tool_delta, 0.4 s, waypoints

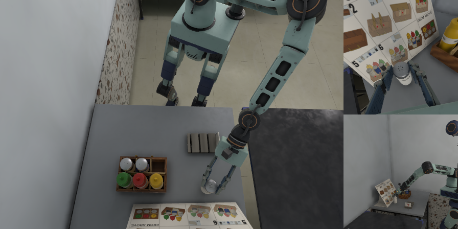R 171 755 62, -35 64 -68, -89 0 46, 47. Base. Camera 872, 3 91 42, 100 -3 0

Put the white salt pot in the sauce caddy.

R557631448484501513494 B500500500
